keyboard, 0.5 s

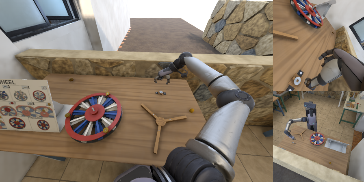R 171 412 480, 0 100 0, -99 0 15, 43, tips 13 1 102, 12 75 100, 5 37 63, -8 34 55. Base. Head -26 46. Camera 541, 0 72 70, 100 0 0

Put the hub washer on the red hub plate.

> d15 f64 w11 q3 x17 thumb 0 9 -6 index 0 -7 -2
